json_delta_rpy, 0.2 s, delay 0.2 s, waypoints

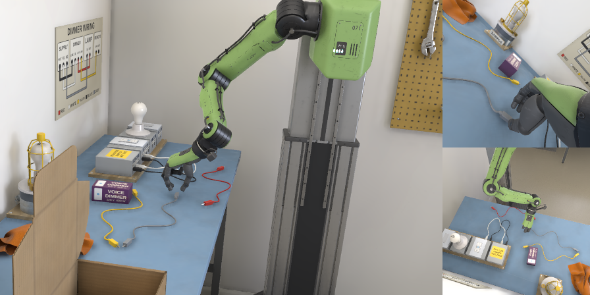R 191 -477 36, -16 -5 -99, -6 -100 6, 22, tips 15 28 124, 23 66 126, 6 65 125, -10 40 66. Base. Camera 1876 -330 701, -95 -1 -30, -4 100 9

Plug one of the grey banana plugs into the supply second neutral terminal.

{"arm": {"position": {"x": 9.3, "y": -0.1, "z": -19.9}, "rotation": {"roll": 1.6, "pitch": 0.2, "yaw": -0.5}, "thumb": {"thumb_x": -0.4, "thumb_y": -0.1, "thumb_z": 0.0}, "index": {"index_x": 0.0, "index_y": 0.1, "index_z": 0.0}, "middle": {"middle_x": 0.0, "middle_y": 0.1, "middle_z": 0.0}, "ring": {"ring_x": 0.0, "ring_y": 0.0, "ring_z": 0.1}}, "base": {"forward": 0.1, "left": 0.0, "turn_left": 0.0}}
